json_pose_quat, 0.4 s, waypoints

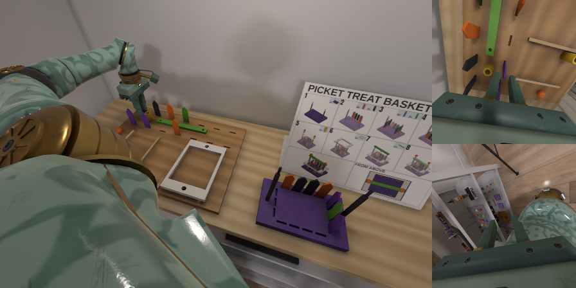R 147 -299 538, 54 37 -76, -69 -32 -65, 34. L 235 720 931, -1 0 -100, -82 -57 1, 20. Base. Head 54 47. Camera 114 64 1370, 41 55 -73, 81 -59 0
{"right": {"position": [0.147, -0.299, 0.538], "rotation": [0.318, -0.800, 0.489, -0.140], "gripper": 0.034}, "left": {"position": [0.235, 0.720, 0.931], "rotation": [0.006, 0.886, -0.463, -0.005], "gripper": 0.020}, "base": [0.000, 0.000, 0.000], "head": [0.938, 0.816]}

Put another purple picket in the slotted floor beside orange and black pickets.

{"right": {"position": [0.147, -0.298, 0.538]}, "left": {"position": [0.233, 0.719, 0.906], "rotation": [0.006, 0.888, -0.459, -0.005]}}
